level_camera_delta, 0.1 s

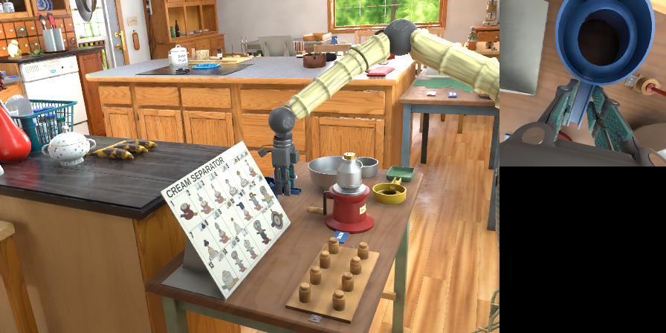R 78 592 1419, 0 100 0, 44 0 90, 28. Base. Camera 668, -2 34 94, 100 7 0

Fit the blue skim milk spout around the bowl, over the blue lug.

R500500500500500500472 B500500500
